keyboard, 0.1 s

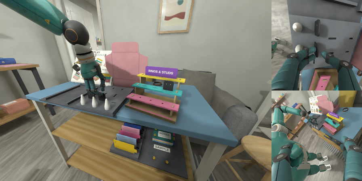R 262 -160 31, -64 55 54, 77 43 46, 126, tips 0 -75 146, 12 74 147, -12 74 147. L -172 175 398, 8 97 25, 29 -26 92, 13, tips 0 20 146, 12 -10 147, -12 -10 147. Base. Head 46 23. Camera 252, 0 40 92, 100 0 0

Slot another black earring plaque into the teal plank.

L> f4
